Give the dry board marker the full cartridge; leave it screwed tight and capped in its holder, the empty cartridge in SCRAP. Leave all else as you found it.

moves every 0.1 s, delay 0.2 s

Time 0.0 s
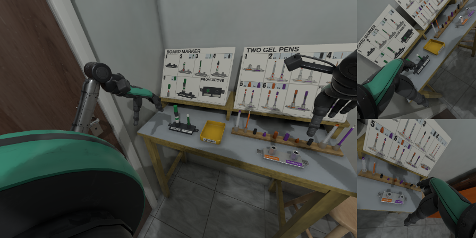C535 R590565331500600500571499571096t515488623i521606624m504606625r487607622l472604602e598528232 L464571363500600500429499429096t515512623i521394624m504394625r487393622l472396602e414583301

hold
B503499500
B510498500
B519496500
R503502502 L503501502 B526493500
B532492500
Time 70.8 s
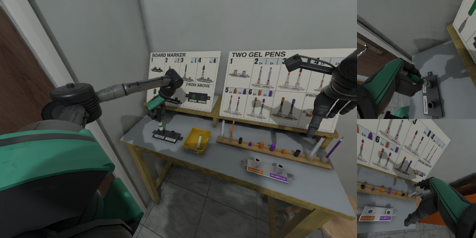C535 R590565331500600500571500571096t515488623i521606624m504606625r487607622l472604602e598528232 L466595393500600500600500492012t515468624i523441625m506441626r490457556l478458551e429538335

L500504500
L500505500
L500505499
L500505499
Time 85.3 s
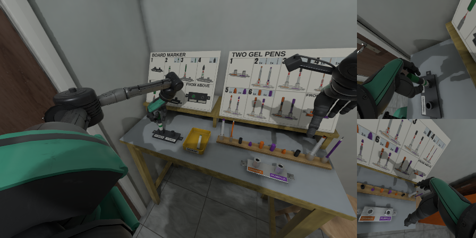C535 R590565331500600500571500571096t515488623i521606624m504606625r487607622l472604602e598528232 L466597393500600501600500492026t515474624i524433625m506433625r490460566l478461559e429541334

Lt500495500i500504500m500505500
Lt500495500
L500499499500501500500t500495500m500505500
L500499499500503500500t500496500i499504500m500505500
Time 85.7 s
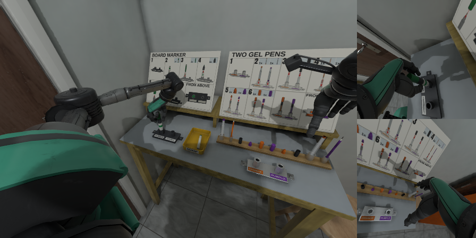C535 R590565331500600500571500571096t515488623i521606624m504606625r487607622l472604602e598528232 L466598393500600500600500492018t515470624i524436625m506437626r490460566l478461559e429541334

L500499500500508500500t500495500i500504500m500505500
L499500500500526500500t500500499i500504500m500501499
L499501499500546500500t500497499i499500500m500502499
L499500498500556500500t500489497i499503499m500505498r500500499l500500499
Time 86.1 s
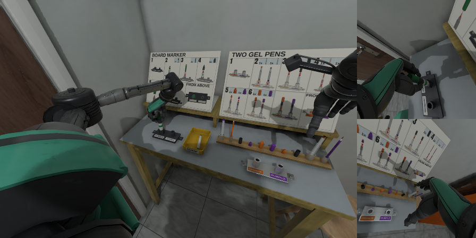C535 R590565331500600500571500571096t515488623i521606624m504606625r487607622l472604602e598528232 L466597393500600500597500475015t516469625i524439625m506440626r490460566l478461559e425540333

L499500498500558500500t501481495i499506498m500509497r500500497l501500497
L500500499500558499500t501478492i499510496m500511495
L500500499500558499500r500500497l501499497
L500500499500558499500t501479492i498511496m499512494r500500497l501499497e471492467
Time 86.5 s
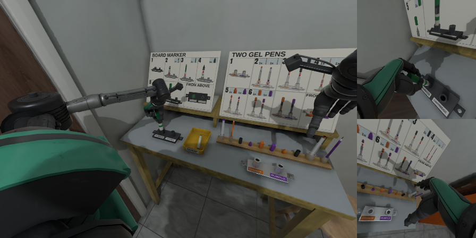C535 R590565331500600500571500571096t515488623i521606624m504606625r487607622l472604602e598528232 L466598393499600499546500411012t516466624i524438625m506440626r490460564l479461557e409536321

L500500499501556499500m499512495
L499499500501549499500r500500497l500500498
L499499500501542499500r500500497l500500498
L500499501500539499500
